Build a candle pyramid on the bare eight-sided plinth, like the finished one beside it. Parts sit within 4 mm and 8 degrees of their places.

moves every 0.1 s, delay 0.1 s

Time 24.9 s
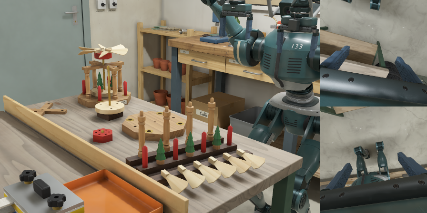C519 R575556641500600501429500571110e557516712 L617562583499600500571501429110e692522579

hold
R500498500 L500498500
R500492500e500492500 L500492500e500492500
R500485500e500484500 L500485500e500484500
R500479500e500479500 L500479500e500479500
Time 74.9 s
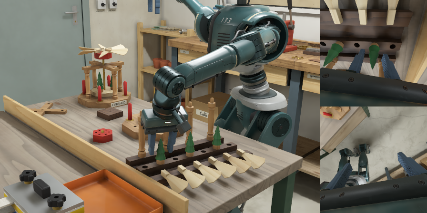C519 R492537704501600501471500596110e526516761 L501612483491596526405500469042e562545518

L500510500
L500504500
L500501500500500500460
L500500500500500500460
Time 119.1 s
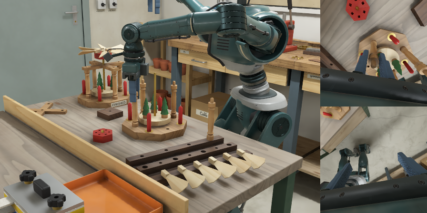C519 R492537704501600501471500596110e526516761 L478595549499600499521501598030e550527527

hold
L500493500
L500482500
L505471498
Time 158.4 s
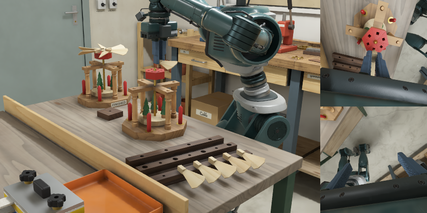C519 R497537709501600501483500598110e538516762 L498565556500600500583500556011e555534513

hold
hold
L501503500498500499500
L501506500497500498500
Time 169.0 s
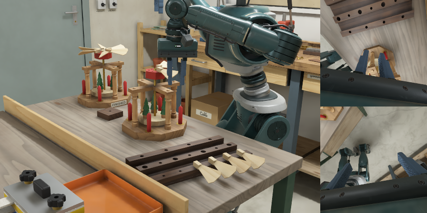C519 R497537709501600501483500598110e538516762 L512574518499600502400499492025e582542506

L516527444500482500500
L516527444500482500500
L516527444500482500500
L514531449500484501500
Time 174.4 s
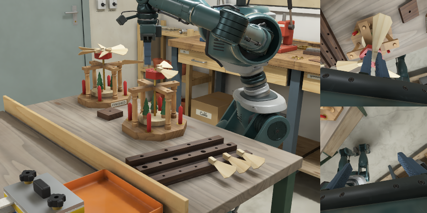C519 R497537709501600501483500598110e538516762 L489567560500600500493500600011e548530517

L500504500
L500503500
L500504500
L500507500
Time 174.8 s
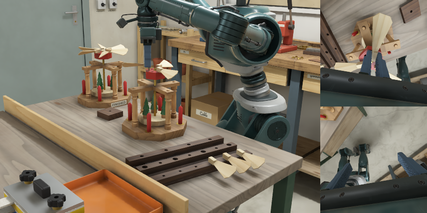C519 R497537709501600501483500598110e538516762 L489569560500600500493500600011e548531517

L500510500
L500507500
L500503500
hold
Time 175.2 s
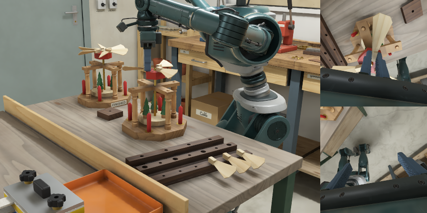C519 R497537709501600501483500598110e538516762 L489572560500600499493501600011e548532517

hold
L500501500500500500511
hold
hold
hold
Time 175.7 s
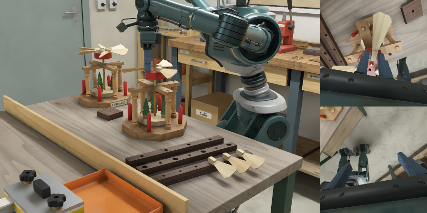C519 R497537709501600501483500598110e538516762 L489572560500600499493501600022e548532517

L500493500
L500481500
L504470494500503501500
L511464482499507501500e514485497
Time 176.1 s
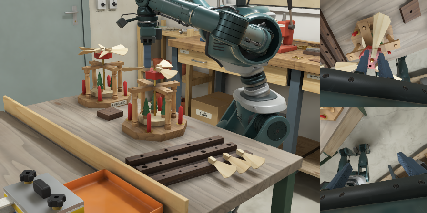C519 R497537709501600501483500598110e538516762 L489565559499600499495501600022e548530517

L519474468499512500500e528488490
L526496457499517500500
L529517451499520500500
L529526449499521501500
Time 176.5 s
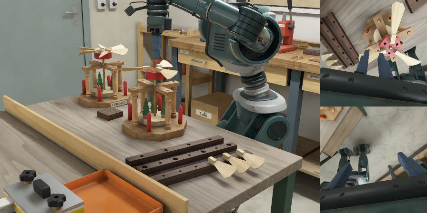C519 R497537709501600501483500598110e538516762 L498560545498600498514502599022e558528513

L529527451499520501500
L529527451499520500500
L529527451499521500503
L529527451499521501500
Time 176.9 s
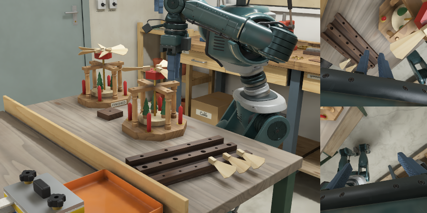C519 R497537709501600501483500598110e538516762 L511572523496600498543504590022e579540506

L529527451499520501500
L529527451499520501500
L528527451499520501500
L528527451499521501500e530515508
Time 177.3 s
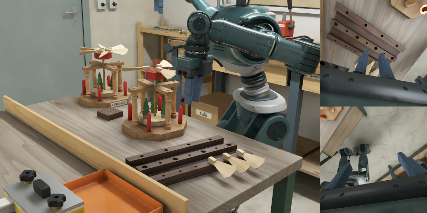C519 R497537709501600501483500598110e538516762 L525585500494600498570506571025e601550508

L526532456499519501500
L522538464499516501500
L516540474499511501500
L508536486499506501500
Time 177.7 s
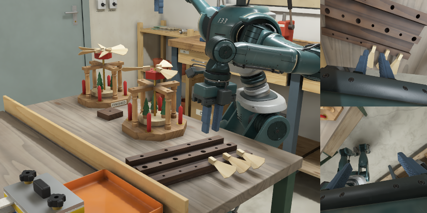C519 R497537709501600501483500598110e538516762 L535598485493600499584507554025e608554510

L503527494
L500516499500501500500
L500507500
hold
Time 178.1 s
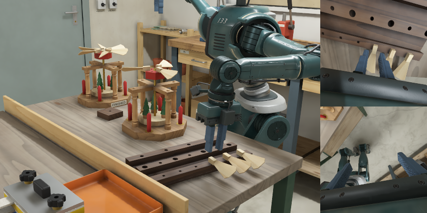C519 R497537709501600501483500598110e538516762 L536608482492600499586507551025e611554511

hold
hold
L500510501
L500520501e499503500
L500521500
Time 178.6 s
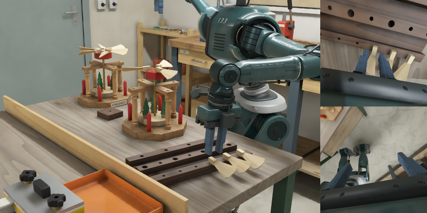C519 R497537709501600501483500598110e538516762 L537611482492600498586507551025e611554511

L499516499
L500509500
L500503501500500500475
hold
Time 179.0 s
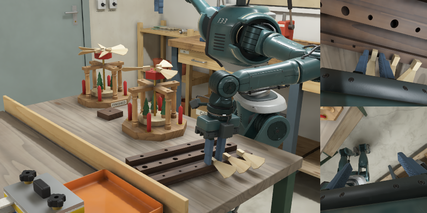C519 R497537709501600501483500598110e538516762 L536617482492600498586507551025e610554511

L500500500
hold
hold
hold
L500498500
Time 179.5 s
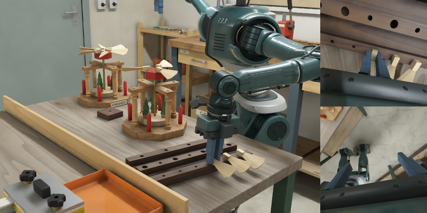C519 R497537709501600501483500598110e538516762 L536617482492600498586507551012e610554511

L500489500
L500477500
L500463500
L499452501
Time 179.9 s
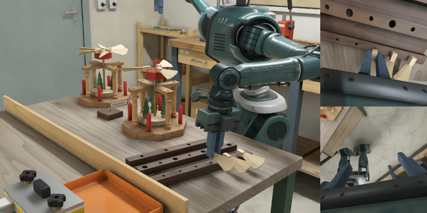C519 R497537709501600501483500598110e538516762 L536610482492600498586508551012e611554511

L496445506500502500500e491499497
L492441513500505499500e486497495
L485445525499510499500e480495494
L479454536499515499500
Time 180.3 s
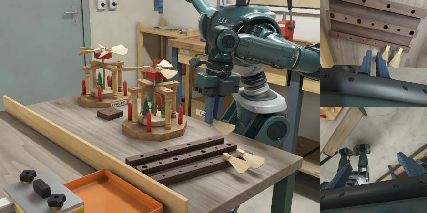C519 R497537709501600501483500598110e538516762 L534586486492600499588508547012e608553510

L473465545500518500500
L470476551500520500500
L468481553500521499500
L467482554500521499500
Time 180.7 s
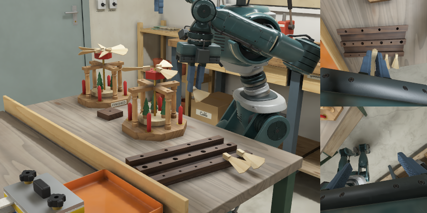C519 R497537709501600501483499598110e538516762 L521572506492600500598508520012e596548507

L467483554500521500500
L467484554500522500500
L468483554500522500500
L468483554500521501500e454476511
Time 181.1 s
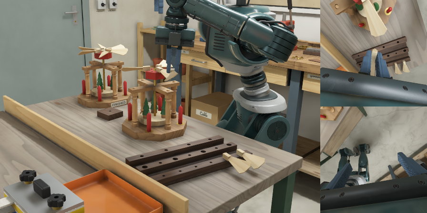C519 R497537709501600501483499598110e538516762 L505564533494600502599507484012e573538507

L469485552500520501500e457476514
L472489547500519500500
L480502534500514500500
L489515518500507500500
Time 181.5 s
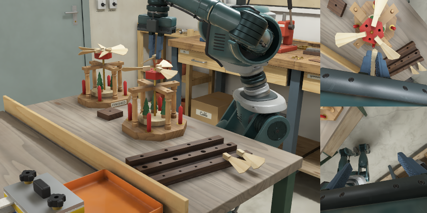C519 R497537709501600501483500598110e538516762 L494559551494600503591507460012e559531512

L496517506
L498510501
L500504500
hold
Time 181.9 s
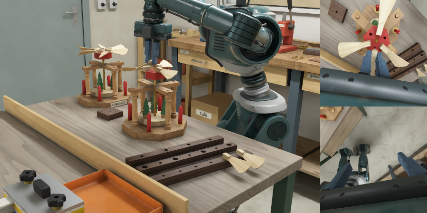C519 R497537709501600501483500598110e538516762 L492565554494600503590507457012e556532513

hold
L500500500
L500501500
L499504500500501501500
L499507500500501502500
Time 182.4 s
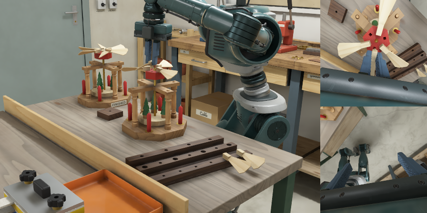C519 R497537709501600501483500598110e538516762 L492565554494600503590507457012e556532513

L499506500
L499504500
L500504500
L500504500
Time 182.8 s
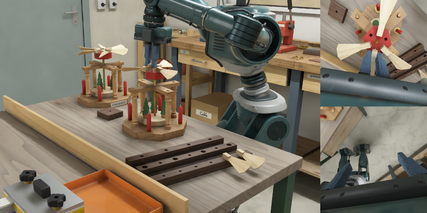C519 R497537709501600501483500598110e538516762 L491568554492600503590508456012e556533513

L500507500
L500510500
L500508500
hold
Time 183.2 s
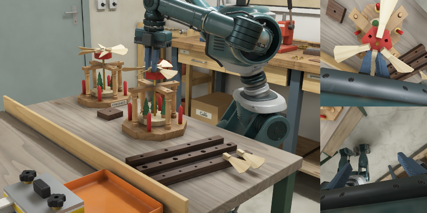C519 R497537709501600501483500598110e538516762 L492571554492600503590508456012e557534512

hold
L500500500500500500510
L500500500500500500505
hold
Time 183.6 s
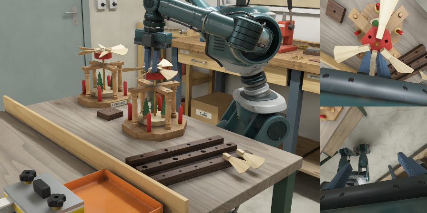C519 R497537709501600501483500598110e538516762 L492571554492600503590508456019e557534512

hold
L500493500
L501481499
L508475491500496500500
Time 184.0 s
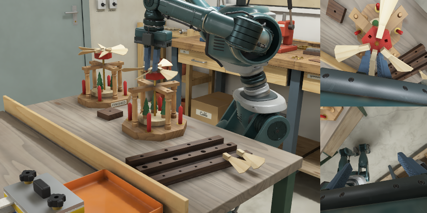C519 R497537709501600501483500598110e538516762 L492567554492600503590508456017e556533512

L520479476501489500500
L531492462501484500500
L537508455501481499500
L539519452500479499500
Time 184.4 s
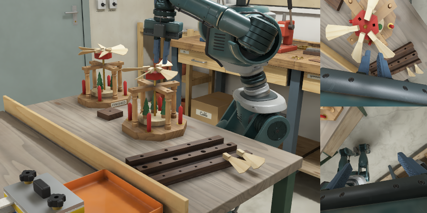C519 R497537709501600501483500598110e538516762 L501563542492600503596509473017e565535509

L539522452500479499500
L540522452501479500507
L540522452501479500500
L540522453500479500500
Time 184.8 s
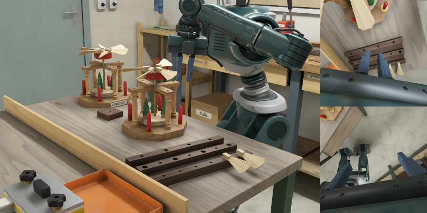C519 R497537709501600501483500598110e538516762 L519572521491600502600509504023e589545506

L539521453500479499500e544521510
L538524453500480499500e538520511
L537529454500481500500e535517513
L533537460500483500500e532515514
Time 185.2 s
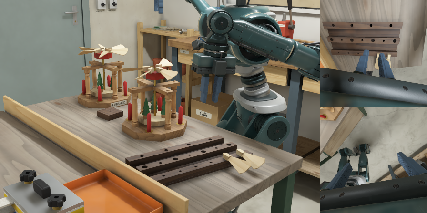C519 R497537709501600501483500598110e538516762 L538584499492600499592508537024e612556511

L526546469500486500500e526511513
L517548480500491500500e518507510
L509544489500495500500e512505507
L503531496
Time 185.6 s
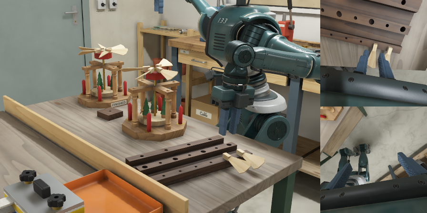C519 R497537709501600501483500598110e538516762 L547601489492600499586507550024e620559515

L501518499
L500507500
hold
hold
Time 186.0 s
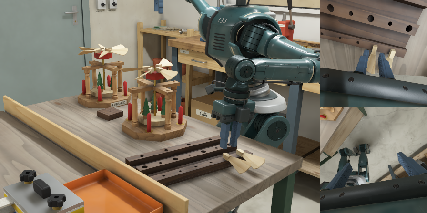C519 R497537709501600501483500598110e538516762 L547608489492600498586508551024e622559516

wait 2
L500510500
L500520500
L500522500
L500516500
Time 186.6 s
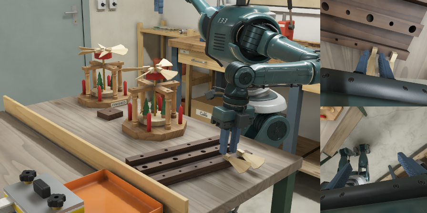C519 R497537709501600501483500598110e538516762 L547614489492600498586508551024e622559516

L500509500
L500503500500500500476
hold
hold
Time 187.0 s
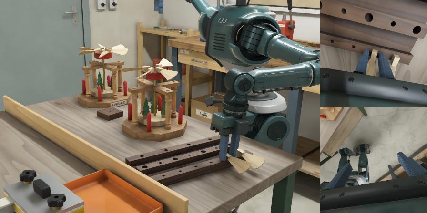C519 R497537709501600501483500598110e538516762 L547617489492600498586508551020e622559516

hold
hold
hold
L500498500
L500489500
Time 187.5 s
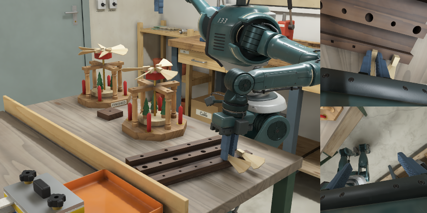C519 R497537709501600501483500598110e538516762 L547617489492600498586508551012e622559516

L499478501500499500500e500501500
L493468507500496500500e494501497
L484461514500491499500e488498493
L474458522500486499500e478493488
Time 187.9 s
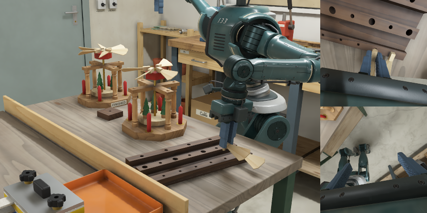C519 R497537709501600501483500598110e538516762 L545606491492600498583508555012e621559516

L467457529500483499500e469489485
L465457531500481499500e462485484
L465457531500480499500
L466458533500480499500
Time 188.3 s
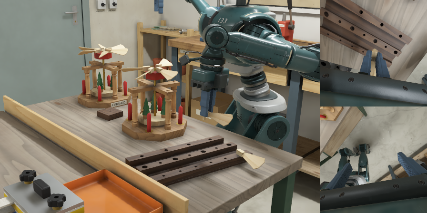C519 R497537709501600501483500598110e538516762 L529586504494600496564507577012e604552509

L466458535500480500500
L470462541500480500500
L474467546500480500500
L478471552500480500500e457473503
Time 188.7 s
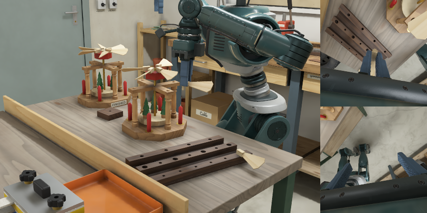C519 R497537709501600501483499598110e538516762 L517571519496600494542507590012e589545506

L481474555501480500500
L482475556501480499500
L482478556501481499500
L482486555500481500500e460473517
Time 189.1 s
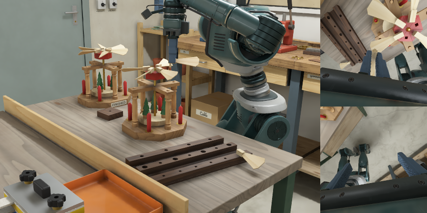C519 R497537709501600501483499598110e538516762 L507558546499600494512506599012e565531510

L485498549500483500500e469473518
L491513532501488500500e482485512
L495524515501494500500
L498522504
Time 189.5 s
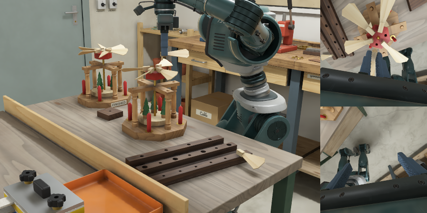C519 R497537709501600501483500598110e538516762 L502562561500600494494506600012e556524515

L500512500
L500504499
hold
hold
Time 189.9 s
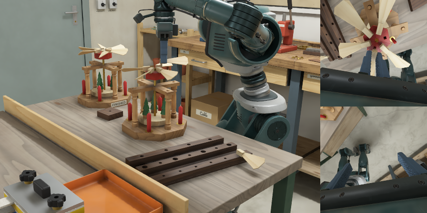C519 R497537709501600501483500598110e538516762 L502565561500600494494506600012e556526515

L500500500
L500501500
L500504500499500500500
L500507499498500501500
L500506500
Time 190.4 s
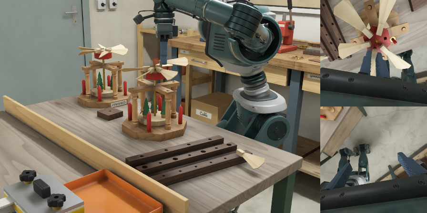C519 R497537709501600501483500598110e538516762 L502566561500600493494507600012e556526515

L500504500499499500500
L499503500
L499504500
L500507500
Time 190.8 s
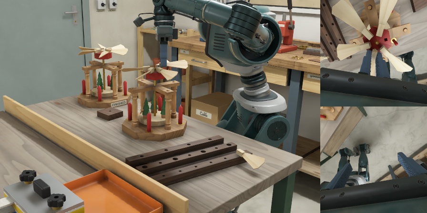C519 R497537709501600501483500598110e538516762 L502568561500600492493508599012e556526515

L501510500
L501507500
L500503500
hold
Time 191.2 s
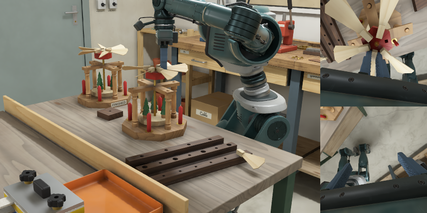C519 R497537709501600501483500598110e538516762 L502571561499600492493508599012e556528514

hold
L500501500500500500510
L500501500500500500505
hold
hold
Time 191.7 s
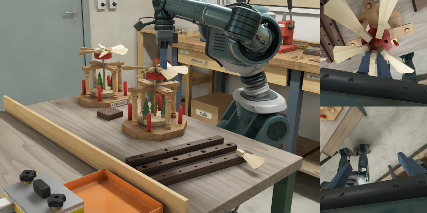C519 R497537709501600501483500598110e538516762 L502571561499600492493508599017e556528514

L500493499
L500482499
L503474493501495500500
L509471481501485500500
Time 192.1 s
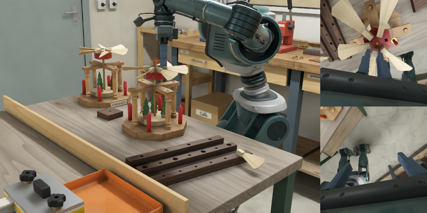C519 R497537709501600501483500598110e538516762 L502566561500600492492508599017e556527514

L515481466502475501500
L519498456503467501500
L522510449503462501500e542521485
L522513449503461501500
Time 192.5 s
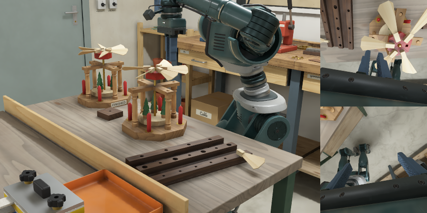C519 R497537709501600501483500598110e538516762 L509561545501600496453504588017e566529510

L524515450502462501500
L526518451502462501500
L529525456502463501507
L534532463501466502500
